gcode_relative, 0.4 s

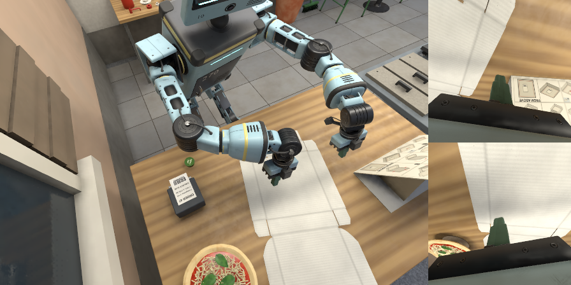R 645 -153 109, 20 -18 -96, 28 95 -12, 0. L 732 146 112, 28 5 -96, 26 96 13, 0. Base. Camera 725 -467 835, -43 28 -86, 61 79 -4

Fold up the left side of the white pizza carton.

T1 G91 G1 X0.0 Y0.0 Z0.0 A0.0 B0.0 C0.0 S0.3
M100 (base) 102.0 29.7 -10.8
